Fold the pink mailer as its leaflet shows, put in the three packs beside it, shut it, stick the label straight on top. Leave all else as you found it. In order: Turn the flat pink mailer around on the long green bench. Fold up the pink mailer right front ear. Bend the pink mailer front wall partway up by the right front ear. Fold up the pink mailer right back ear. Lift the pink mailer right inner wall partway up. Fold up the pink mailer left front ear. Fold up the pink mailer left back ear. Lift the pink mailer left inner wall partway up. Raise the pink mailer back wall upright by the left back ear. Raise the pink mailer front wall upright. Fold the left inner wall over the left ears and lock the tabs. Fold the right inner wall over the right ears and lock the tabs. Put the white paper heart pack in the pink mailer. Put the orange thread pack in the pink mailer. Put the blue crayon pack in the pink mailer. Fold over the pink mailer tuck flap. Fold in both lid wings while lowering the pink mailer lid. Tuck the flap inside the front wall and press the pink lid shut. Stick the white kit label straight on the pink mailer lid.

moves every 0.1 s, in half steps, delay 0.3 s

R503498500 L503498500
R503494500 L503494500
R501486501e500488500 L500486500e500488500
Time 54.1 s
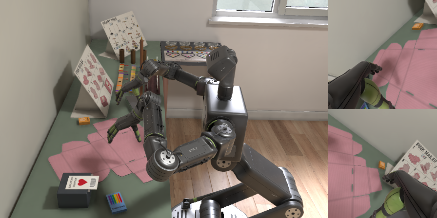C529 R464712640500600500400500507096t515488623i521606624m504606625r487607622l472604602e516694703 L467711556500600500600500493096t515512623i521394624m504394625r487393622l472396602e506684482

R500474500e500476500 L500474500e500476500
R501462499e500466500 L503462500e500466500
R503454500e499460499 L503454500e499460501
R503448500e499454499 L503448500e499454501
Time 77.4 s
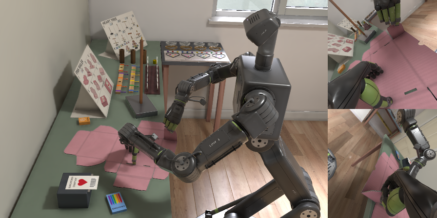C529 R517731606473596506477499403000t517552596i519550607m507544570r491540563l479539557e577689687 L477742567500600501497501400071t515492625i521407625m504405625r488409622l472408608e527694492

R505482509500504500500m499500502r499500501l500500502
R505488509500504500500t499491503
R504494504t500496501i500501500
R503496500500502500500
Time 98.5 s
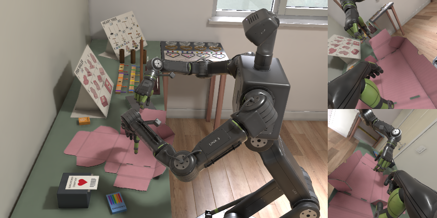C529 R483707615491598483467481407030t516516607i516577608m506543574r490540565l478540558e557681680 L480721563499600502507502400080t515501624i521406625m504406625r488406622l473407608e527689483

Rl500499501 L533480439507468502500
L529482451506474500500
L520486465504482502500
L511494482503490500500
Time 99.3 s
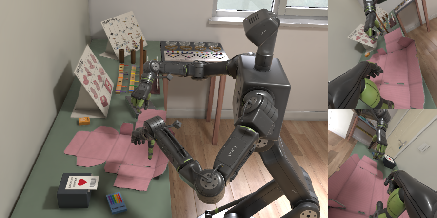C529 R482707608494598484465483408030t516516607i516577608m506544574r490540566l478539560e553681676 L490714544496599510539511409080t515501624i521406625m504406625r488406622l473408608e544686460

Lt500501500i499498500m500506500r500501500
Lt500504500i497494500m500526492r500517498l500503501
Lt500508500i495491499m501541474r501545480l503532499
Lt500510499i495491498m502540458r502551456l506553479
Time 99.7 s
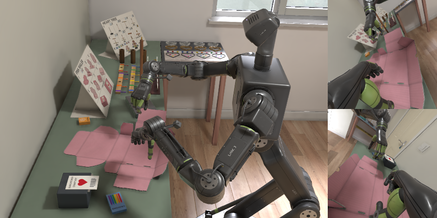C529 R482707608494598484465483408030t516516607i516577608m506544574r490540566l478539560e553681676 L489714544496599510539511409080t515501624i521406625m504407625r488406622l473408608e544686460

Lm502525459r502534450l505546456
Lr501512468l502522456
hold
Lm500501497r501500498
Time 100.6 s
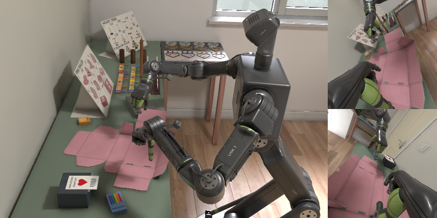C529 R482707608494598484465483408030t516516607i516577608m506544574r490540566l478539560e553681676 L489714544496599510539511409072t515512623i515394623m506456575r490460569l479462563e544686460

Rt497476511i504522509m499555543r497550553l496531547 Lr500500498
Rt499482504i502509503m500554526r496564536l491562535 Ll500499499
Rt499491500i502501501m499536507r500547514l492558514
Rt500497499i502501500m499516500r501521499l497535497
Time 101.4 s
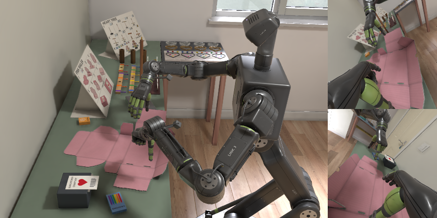C529 R482707608494598484465483408096t515489623i521605624m504606626r488602622l471600605e553681676 L489714544496599510539511409072t515512623i515394623m506456574r490460566l479461560e544686460

R502510490504500499500t500517502i500488501m500488500r500487500l500489505 L504504499t501488501i500519497
R502520482506500497500t500515501i500486501m500489500r500488500l500488504 L507510496t500487501i500516495
R501528475509502497500t500509500i500489500m500489500r500488500l500488501 L510514493501502501500t500490497i501514483
R502534470509504497500t500509500i500489500m500488500r500488500l500489500 L513518493t500489491
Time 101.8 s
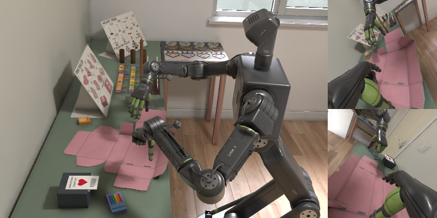C529 R482709607495599485465485408080t515502625i521595626m504597626r488595621l472591609e552682675 L490715544496599510539511409054t516503624i515412623m506456574r490460566l479461560e544686460

R501536469509502497500t500512500i500490500m500488500r500488500l500489500 L514518492501502501500t501486483i500503492
R501534472509502497500t500510500i500489500m500488500r500488500l500495500 L514518492501502501500i500501497
R501534472509502497500t500509500i500488500m500488500r500488500l500495500 L513518493503502500500t499496491
R502534473509502497500t500509500i500489500m500488500r500493500l500496500 L513520493503502500500t498500501i500502499l500500499
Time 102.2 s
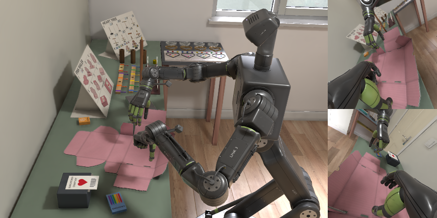C529 R482715601497600491463490407058t515511625i521583626m504585626r488583621l472578609e550684671 L492718543495599511538512408035t516489616i516422608m506456574r490460566l479461560e547687458

R502534479509502497500t500506499i500496499m500497499r500496500l500498500 L512520492501502501500t500500499
R502534485506502497500t500501500i500497500m500497500r500498500l500498500 L513518493501502501500t500499499
R503534494504502499500t500509498i500494499m500496499r500497500 L513518493501504501500
R504534502t502523493i499486497m500492498r500498500 L513518493503504500500t500499499
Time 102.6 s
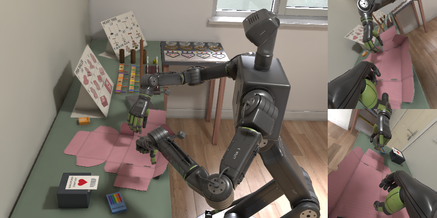C529 R482723596499600498462497408034t515522625i521571626m504572626r488572622l472573609e547686666 L494723541495599512536513408030t515485609i516423608m506456574r490460566l479461559e551687455

R504530507t500504499i500498499m500499499 L513518493
R505528511501500499500t499494502i500504501m500501501 L513520493501502501500
R502526514 L513520493501502501500
R502522514i500504501 L513518493501502501500
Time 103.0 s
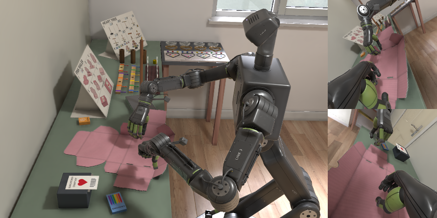C529 R482731595500600500461499408012t516537621i521561623m504567624r488570622l472572609e548689665 L497727539495599514534515407029t516484607i516423608m506456574r490460566l479461559e554688454

R502520511t500498500 L511518495503502500500
R504520510 L511518495
R503520509 L510514496501502501500
R503518509 L509508497
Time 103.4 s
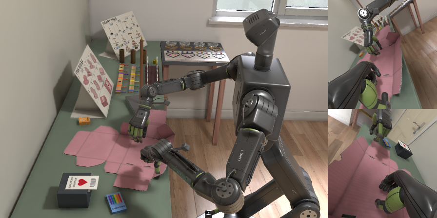C529 R482736598501600500461501408030t514525625i521569625m504569626r488570622l472572609e549690665 L499732538495599516533517407029t516483607i516423608m506456574r490460566l479461559e557688452

R503516506
R504514504
R504512504
R504512504500500500500
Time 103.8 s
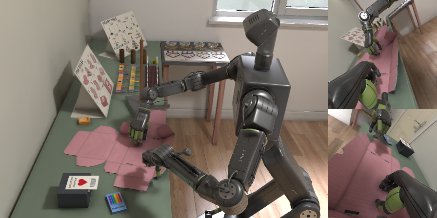C529 R483741600500600500461500408030t515524624i521569625m504569625r488570622l472572609e551692665 L500734537494598516532517407029t516483607i516423608m506456574r490460566l479461559e559688451

Re500498503
hold
hold
hold
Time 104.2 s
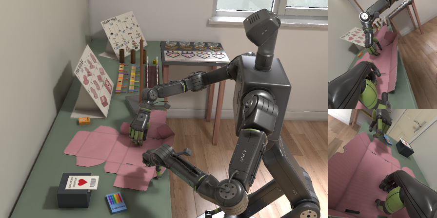C529 R483741600500600500461500408030t515525624i521569625m504569625r488570622l472572609e551691666 L500734537494598516532517407029t516483607i516423608m506456574r490460566l479461559e559688451

Rt501499500
hold
L500498503
R504512504
Rt501500501
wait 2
L503518503
L501536504
Rt500498501 L502546511
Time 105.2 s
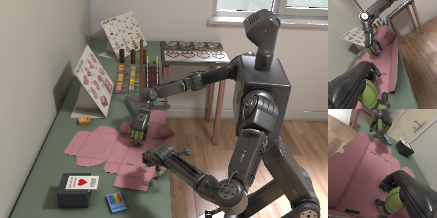C529 R482741600500600500461500408030t515525624i521569625m504569625r488570622l472572609e550691666 L500734537494598516532517407029t516483607i516423608m506456574r490460566l479461559e559688452

L502542523
L498518530503500500500
L490490531507500499500
L481468529511500500500
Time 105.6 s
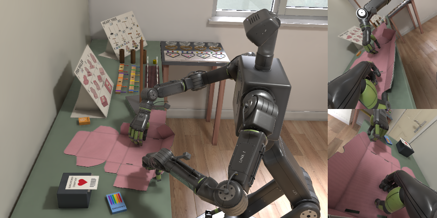C529 R482741600500600500461500408029t515525625i521569625m504569625r488570622l472572609e550691666 L500743540494598516532517407029t516483607i516423608m506456574r490460566l479461559e559693455

Rt499497500 L475456526516502499500
L476454530518504499500
L482458539520504501500
L491466546516510499500
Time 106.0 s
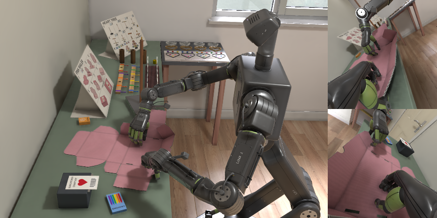C529 R482741600500600500461500408029t516525625i521569625m504569626r488570622l472572609e550691666 L498740545495597523531523408029t516484607i516423608m506456574r490460566l479461559e556695458

L500474555511516498500
L508486558506518495500
L516496559503520494500
Rm500501500 L526508555502520496500
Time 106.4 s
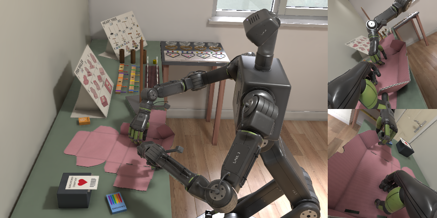C529 R482741600500600500461500408030t515525624i521569625m504569625r488570622l472572609e550691666 L494732554498594535526534410029t516484607i516423608m506456574r490460566l479461559e551698464

L531518548502520496500
L531526539500518497500
L530530529500516497500t501499500
Rt498497500 L525526518500512497500
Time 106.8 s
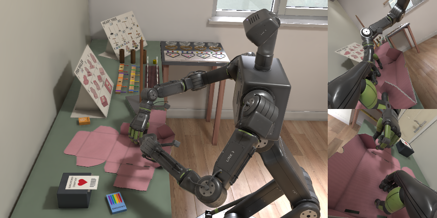C529 R482741600500600500461500408030t515525624i521569625m504569625r488570622l472572609e550691666 L500733567508593537513536408029t516484607i516423608m506456574r490460566l479461559e546702472

L515516510500508497500
Rt498497501 L507506504
Ri500501501
Rt499498500 L503500500t500501500
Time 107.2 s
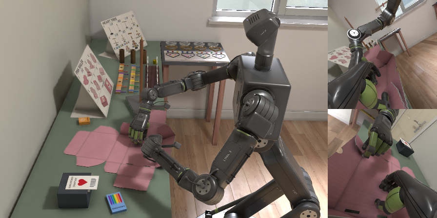C529 R482741600500600500461500408030t515524624i521569625m504569625r488570622l472572609e550691666 L505738572513592536505536407028t516483607i516423608m506456574r490460566l479461559e546704477

Rt500505499i500497499m500498499
Rt501510498i500495499m500497499
Rt500508499i500496499 Lt501501500
R504512502t500507499m500499500 L500500500
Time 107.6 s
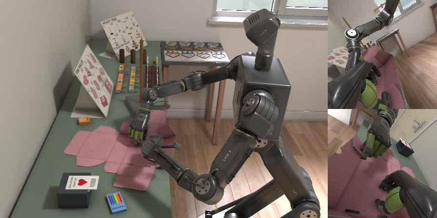C529 R482741600500600500461500408030t515524624i521569625m504569625r488570622l472572609e550691666 L505739572513592536504536407028t516483607i516423608m506456574r490460566l479461559e546704477

Rt500502500i500499500
Rt500501500i500501500m500501501 L501500499
Rt500499500
Lt500501500
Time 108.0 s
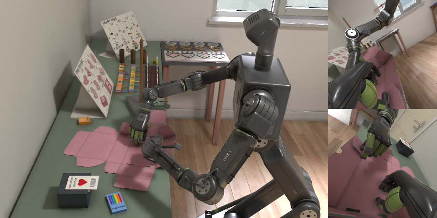C529 R483741600500600500461500408023t516529623i521566625m504567624r488570622l472572609e551691666 L505739572513592536504536407029t516483607i516423608m506456574r490460566l479461559e546704477

Rt500498500m500501500
Ri500502501
Rt499498501
L493494496500496500500
Rt500498501 L483482488500492500500
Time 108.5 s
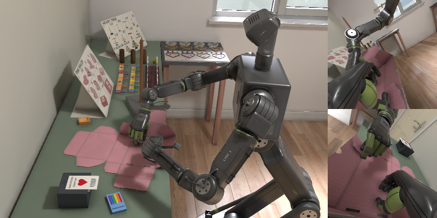C529 R482741600500600500461500408024t516528623i521566625m504568625r488570622l472572609e551691666 L505739572513592536504536407029t516483607i516423608m506456574r490460566l479461559e546704477

L471466475500486503500
L460456460500478506500t499500500
L458456449500476506500
Rt499497501 L461460441498478507500
L461458443496484507500
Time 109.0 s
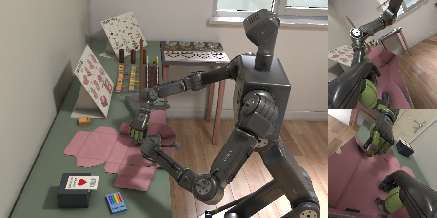C529 R482741600500600500461500408024t516528624i521566625m504568625r488570622l472572609e551691666 L500734568509593536511535407029t516484607i516423608m506456574r490460566l479461559e546701472

R504512502 L456450456491496505500
L443460468484508504500
L427490472476516503500
L416518475473518503500
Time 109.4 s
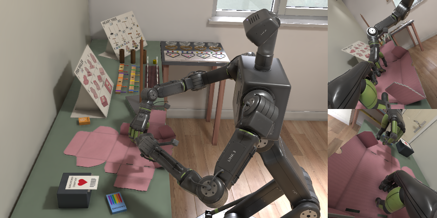C529 R482741600500600500461500408024t515528624i521566625m504568625r488570622l472572609e550691666 L490725556500594535522534409029t516484607i516423608m506456574r490460566l479461559e546695466

L410532474476514506500
L414542479483510505500
L421550483
L430556489
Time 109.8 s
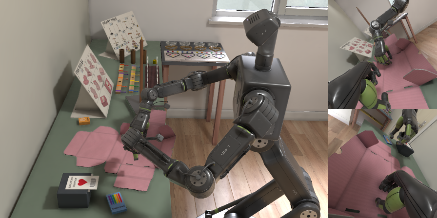C529 R482741600500600500461500408024t516528624i521566625m504568625r488570622l472572609e550691666 L474725549500598519511519402029t515484607i516423608m506456574r490460566l479461559e532690476

L441556492
L458552496
L480548499
L496538501
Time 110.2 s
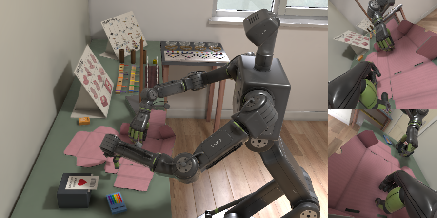C529 R482741600500600500461500408024t516528624i521566625m504568625r488570622l472572609e550691666 L457736546500599514508514401029t515484607i516423608m506456574r490460566l479461559e524688490

L501524501
L501510501500500500500
hold
hold
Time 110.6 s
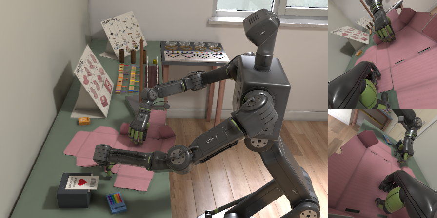C529 R482741600500600500461500408024t516528624i521566625m504568625r488570622l472572609e550691666 L453746545499599513508513401029t515484607i516423608m506456574r490460566l479461559e522689496

R504518502 L503506509t501500500
R504524502 L504506516
L506504519
R504524502 L505504517
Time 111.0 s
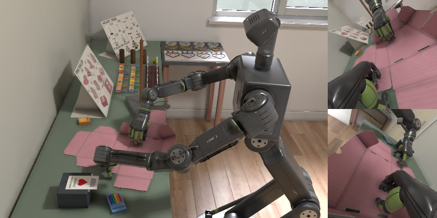C529 R482741600500600500461500408024t516528624i521566625m504568625r488570622l472572609e550691666 L453746545499599513508513401029t516484607i516423608m506456574r490460566l479461559e522688497

R506524500 L504504513t501499500
R506524500 L504504513
L504500513
L504494513503498500500t501497499
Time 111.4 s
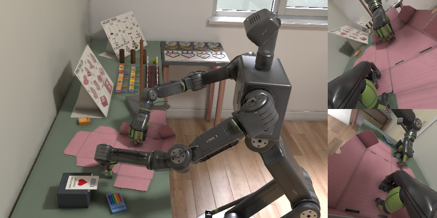C529 R482741600500600500461500408025t516527624i521565625m504568625r488570622l472572609e550691665 L453746548499599513508513401030t515485607i516423608m506456574r490460566l479461559e522689497

L504486510t502497499e502496485
L504478510e499494487
L504470513506500500500t503496498
L505466517508500500500
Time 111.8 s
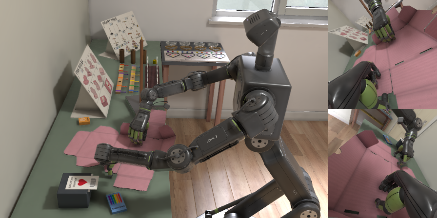C529 R482741600500600500461500408026t516525624i521565625m504568625r488570622l472572609e550691665 L453745548498599513509513401030t514485608i516423608m506456574r490460566l479461559e522688496

L506462521514500500500t503496498
L509460527518500499500
R507522502 L512460536523500501500t503498499
R506518503 L511462544524500502500t504499499
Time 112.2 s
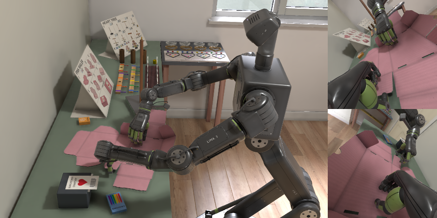C529 R482741600500600501461501408028t516524624i521565625m504568625r488570622l472572609e550691665 L453739549498598517508517402029t515484607i516423608m506456574r490460566l479461559e523688494

R507516504 L512478554520500501500
R507514504 L513492561516500499500t503501500
R506512503 L515512566
L512530565t502505501
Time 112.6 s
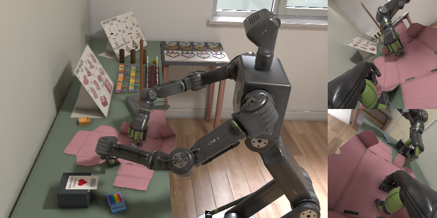C529 R482741600500600501461501408027t516525624i521565625m504568625r488570622l472572609e550691665 L454730557496595532508533406026t516481606i516423608m506456574r490460566l479461559e524690494

L512544557t501507502
L510532551t500504501
L509536538
L506536530t499502500
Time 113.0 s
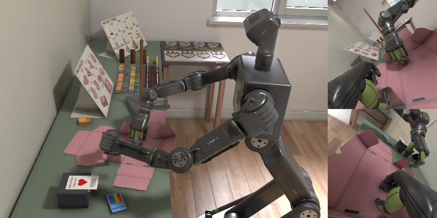C529 R482741600500600500461500408027t516526624i521567625m504568625r488570622l472572609e550691666 L457733572497593537508537407028t519483606i516423608m506456574r490460566l479461559e524693501

L504528519t498501500
L502518511
hold
Lt499500500
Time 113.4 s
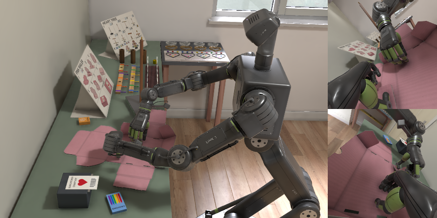C529 R482741600500600500461500408027t516526624i521567625m504568625r488570622l472572609e550691666 L458740578497593537508537407030t518485607i516423608m506456574r490460566l479461559e524695507

hold
Lt499500499
L501500499t499499499
L500488489
L498470477e497490470
L496452460
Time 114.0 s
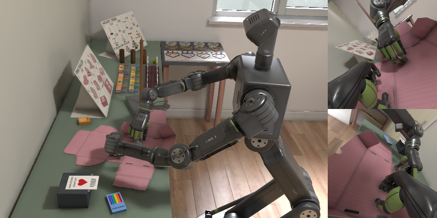C529 R482741600500600500461500408027t516526624i521567625m504568625r488570622l472572609e550691666 L458742579497593537508537407030t516484607i516423608m506456574r490460566l479461559e524695508

L495446445
L494448432500500500500
L497456423497498500500t501500500
R506504500 L513468414489496497500
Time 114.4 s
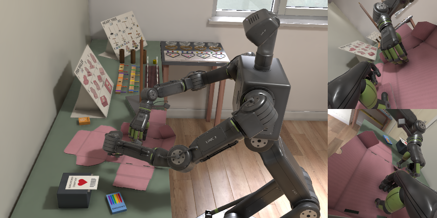C529 R482741600500600500461500408027t516526624i521567625m504568625r488570622l472572609e550691666 L457735573497593537508537407028t515483607i516423608m506456574r490460566l479461559e524693499

R506494500500502500500 L529480408482492495500
R506482497500510500500 L536486404477490496500
R506472492500518500500i500501500 L540490402477490496500
R506480489500528500500t500499500i500501500m500501501 L543500405480492497500e539480425
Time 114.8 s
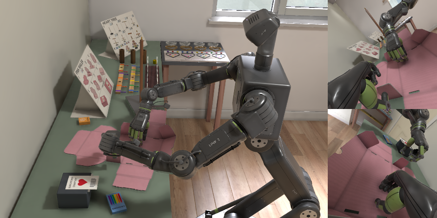C529 R482741600500600500461500408027t515526624i521567625m504568625r488570622l472572609e551691666 L458727555497595532511532406028t516483607i516423608m506456574r490460566l479461559e527690485

R507492488500534500500 L544514412483494497500
R507498488500536500500m500501500 L542538428490496498500
R507500488500534500500 L539556445
R506498486500534500500 L533562459
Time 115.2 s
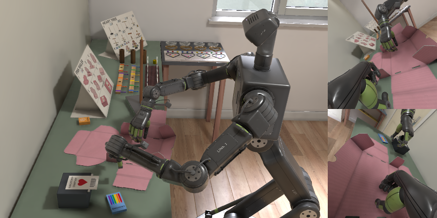C529 R483737598501600500446501416029t515525624i521569625m504569625r488570622l472572609e552691668 L466726534497599516518517403028t516483607i516423608m506456574r490460566l479461559e536687468

R507498488500536500500 L526558470
R506498489500536503500 L518552484
R506498489501536501500 L507542496
R506498489500536500500 L501528504
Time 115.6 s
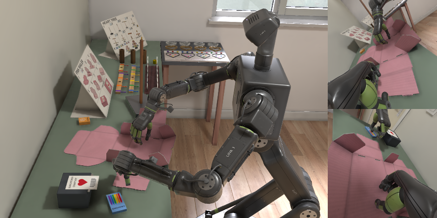C529 R485737595501600500424501435030t515525624i521569625m504569625r488570622l472572609e554694666 L474740521497599514519514403028t516483607i516423608m506456574r490460566l479461559e545690462

R506498486500536500500 L503516506
R506498489500536500500 L503508503
R505498487499536501500
R505500487500536500500
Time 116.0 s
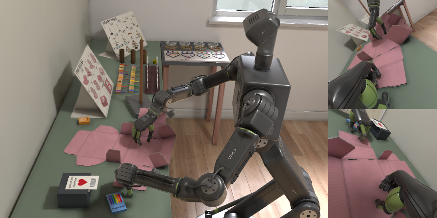C529 R486737593500600500411500455030t515525624i521569625m504569625r488570622l472572609e555699662 L474746521497599514519514403028t517483607i516423608m506456574r490460566l479461559e546692463

R505502487500534500500 Lt499501501
R506514492500524500500
R504528496500514500500
R503526500e503506494
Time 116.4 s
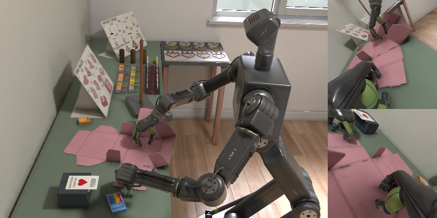C529 R486737590500600500402500480030t515525624i521569625m504569625r488570622l472572609e554703655 L475746521497599513519513403028t516483606i516423608m506456574r490460566l479461559e546692463

R501518499 Lt499501500
R501514501
Ri500501500
hold
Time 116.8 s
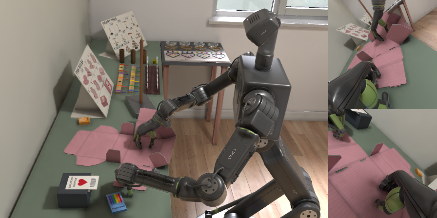C529 R487741588499600500401499490030t514524624i521569625m504569625r488570622l472572609e555705653 L475746521497599513519513403028t516483607i516423608m506456574r490460566l479461559e546693463

Rt502501500
R503516503 L501508504
R503520503 L501506513
R503526503 L502506523501502499500
Rt503501500 L502506528
R504526502 L502504528501502499500t501501501
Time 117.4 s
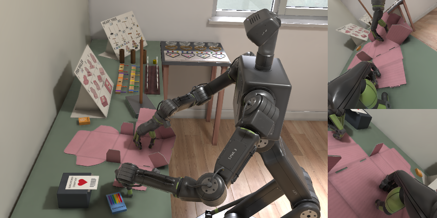C529 R487741588500600500401500489031t514524624i521569625m504569625r488570622l472572609e555705653 L475746521497599513519513403029t515484607i516423608m506456574r490460566l479461559e545693464

R503526500t503502501i501502501 L501504521
Rt504503501 Lt502500500
L500502511
L500496511t503498499
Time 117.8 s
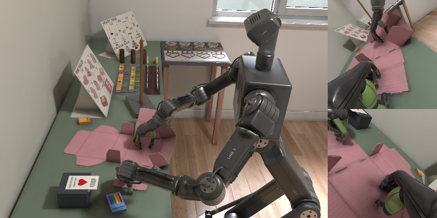C529 R486741588499600500401499489031t514523624i521568625m504569625r488570622l472572609e555705653 L475746525497599513519513403031t515485607i516423608m506456574r490460566l479461559e544693465

Rt505504500i500503500 L501488513t503497499
Rt506504500 L501478513
Rt506505500i500504500 L502472514504502502500t503496499
Rt507505500 L504468519507500502500t503495498
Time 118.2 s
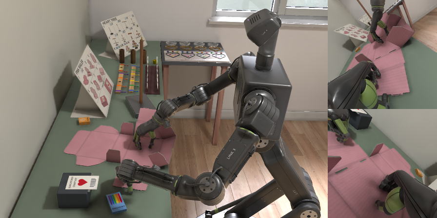C529 R486741588500600500401500489031t513522624i521568625m504569625r488570622l472572609e555705653 L475745525498599513518513403031t515486608i516423608m506456574r490460566l479461559e544693465

Ri500503501 L505464523511500500500
Rt508506501 L505460528515500502500
Rt508506500 L507458537518500502500t503496498
Rt509506500 L509460541521500502500e506502497
